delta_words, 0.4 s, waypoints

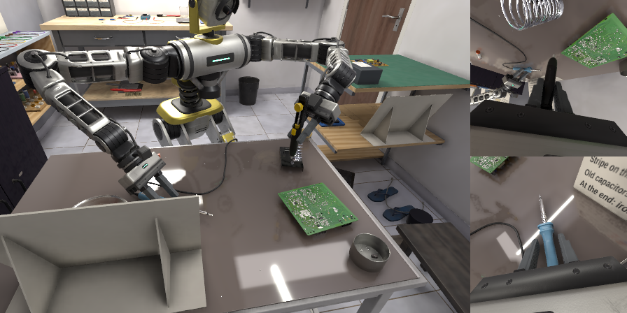R -160 493 508, 64 73 -25, -36 0 -93, 38. L 179 360 625, -57 67 -47, 64 0 -77, 21. Base. Camera 1242, 2 57 82, 100 -3 0

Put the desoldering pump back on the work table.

R right 19 up 36 away 23 tipaway 3 tipleft 7 open 8 L away 1 tipaway 0 close 21
